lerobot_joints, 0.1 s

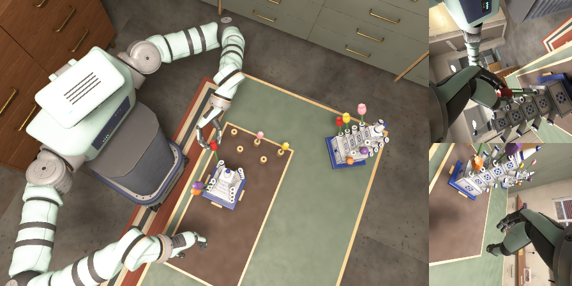R joints 107 80 -66 110 112 -73 12, 552 -190 204, 36 -21 -91, 50 87 0, 41, tips 12 12 105, 18 66 106, 3 66 105. L joints 64 71 -20 124 135 -66 -68, 444 99 195, 63 -53 -56, 65 76 1, 17, tips 13 -23 104, 17 -53 105, 3 -52 105. Torso joints 149. Base. Camera 590 -129 1102, -15 25 -96, 86 52 0
{"right_j1.pos": 106.9, "right_j2.pos": 80.5, "right_j3.pos": -65.7, "right_j4.pos": 109.8, "right_j5.pos": 112.4, "right_j6.pos": -73.1, "right_j7.pos": 11.7, "right_grip.pos": 51, "right_thumb_x.pos": 12.4, "right_thumb_y.pos": 12.4, "right_thumb_z.pos": 104.7, "right_index_x.pos": 17.7, "right_index_y.pos": 65.9, "right_index_z.pos": 105.8, "right_middle_x.pos": 3.1, "right_middle_y.pos": 66.1, "right_middle_z.pos": 105.5, "left_j1.pos": 64.0, "left_j2.pos": 71.1, "left_j3.pos": -19.8, "left_j4.pos": 124.4, "left_j5.pos": 135.3, "left_j6.pos": -66.0, "left_j7.pos": -68.2, "left_grip.pos": 21, "left_thumb_x.pos": 12.9, "left_thumb_y.pos": -23.3, "left_thumb_z.pos": 104.1, "left_index_x.pos": 17.4, "left_index_y.pos": -53.5, "left_index_z.pos": 105.5, "left_middle_x.pos": 3.0, "left_middle_y.pos": -52.1, "left_middle_z.pos": 105.2, "t1.pos": 148.8, "forward.pos": 0.0, "left.pos": 0.0, "turn_left.pos": 0.0}

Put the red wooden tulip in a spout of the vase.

{"right_j1.pos": 106.9, "right_j2.pos": 80.5, "right_j3.pos": -65.7, "right_j4.pos": 109.9, "right_j5.pos": 112.4, "right_j6.pos": -73.1, "right_j7.pos": 11.7, "right_grip.pos": 51, "right_thumb_x.pos": 12.5, "right_thumb_y.pos": 11.9, "right_thumb_z.pos": 104.7, "right_index_x.pos": 17.7, "right_index_y.pos": 66.0, "right_index_z.pos": 105.8, "right_middle_x.pos": 3.2, "right_middle_y.pos": 66.2, "right_middle_z.pos": 105.4, "left_j1.pos": 63.8, "left_j2.pos": 70.8, "left_j3.pos": -20.1, "left_j4.pos": 124.4, "left_j5.pos": 134.8, "left_j6.pos": -65.9, "left_j7.pos": -68.4, "left_grip.pos": 3, "left_thumb_x.pos": 13.9, "left_thumb_y.pos": -33.4, "left_thumb_z.pos": 101.3, "left_index_x.pos": 16.9, "left_index_y.pos": -45.8, "left_index_z.pos": 103.3, "left_middle_x.pos": 3.3, "left_middle_y.pos": -49.7, "left_middle_z.pos": 104.0, "t1.pos": 148.8, "forward.pos": 0.0, "left.pos": 0.1, "turn_left.pos": 0.0}
